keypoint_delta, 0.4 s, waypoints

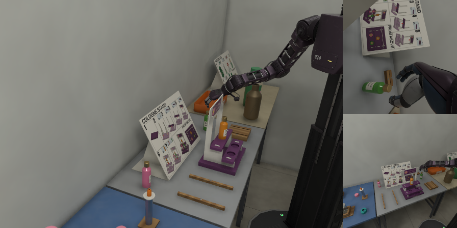R 262 644 1534, -6 89 46, -99 -1 -11, 42, tips 12 12 105, 20 66 106, 6 67 105, -9 34 55, -19 34 49. Base. Camera 816, 2 42 91, 100 -4 0

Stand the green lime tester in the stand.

R481519516506499500505500507t500500500i500500500m500499501r500500500l500500500 B500500500
